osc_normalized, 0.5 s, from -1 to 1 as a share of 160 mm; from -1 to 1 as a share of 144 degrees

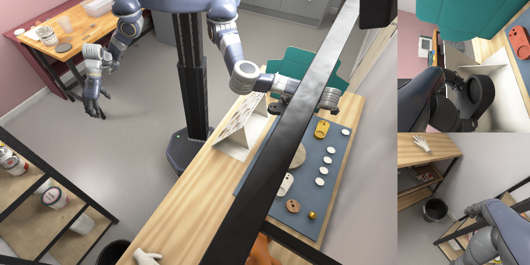R 406 -281 288, 0 0 -100, 100 0 0, 96, tips 15 -12 123, 21 106 124, 4 106 125, -13 107 122, -28 104 102. L 248 520 261, 4 -56 -83, 100 8 -1, 49, tips 15 -14 125, 24 -78 125, 7 -79 126, -10 -43 56, -22 -42 51. Base. Camera 986 351 1021, -57 -18 -80, -23 97 -6

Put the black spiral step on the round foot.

[0.000, 0.000, 0.000, 0.000, 0.000, 0.000, -1.00, 0.000, 0.000, 0.000, 0.000, 0.000, 0.000, 0.000, 0.000, 0.000, 0.000, 0.000, 0.000, 0.000, 0.000, 0.000, 0.118, -0.041, -0.093, -0.001, 0.001, 0.229, 0.29, 0.000, 0.000, 0.000, 0.000, 0.000, 0.000, 0.000, 0.000, 0.000, 0.000, 0.000, 0.000, 0.000, 0.000, 0.000, 0.000, 0.000, 0.000]
